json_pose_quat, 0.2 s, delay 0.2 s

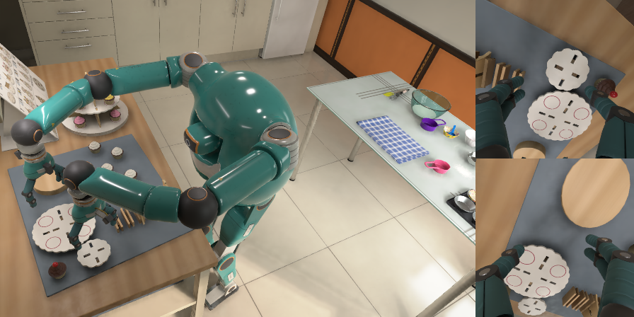R 601 -151 85, 0 0 -100, -86 -50 0, 95, tips 0 -57 145, 12 56 147, -12 55 147. L 536 72 93, 0 1 -100, 94 35 0, 95, tips 0 57 146, 12 -56 147, -12 -56 146. Base. Camera 641 707 981, -50 -53 -69, -80 58 13
{"right": {"position": [0.601, -0.151, 0.085], "rotation": [0.001, -0.867, 0.498, -0.001], "gripper": 0.095, "thumb": [0.000, -0.057, 0.145], "index": [0.012, 0.056, 0.147], "middle": [-0.012, 0.055, 0.147]}, "left": {"position": [0.536, 0.072, 0.093], "rotation": [0.005, -0.571, -0.821, -0.004], "gripper": 0.095, "thumb": [0.000, 0.057, 0.146], "index": [0.012, -0.056, 0.147], "middle": [-0.012, -0.056, 0.146]}, "base": [0.000, 0.000, 0.000]}

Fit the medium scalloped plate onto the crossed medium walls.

{"right": {"position": [0.617, -0.116, 0.066], "rotation": [0.003, -0.814, 0.581, -0.002], "gripper": 0.096, "middle": [-0.012, 0.056, 0.146]}, "left": {"position": [0.557, 0.044, 0.065], "rotation": [0.001, -0.560, -0.828, -0.007], "gripper": 0.096, "thumb": [0.000, 0.056, 0.145], "index": [0.012, -0.055, 0.146]}}
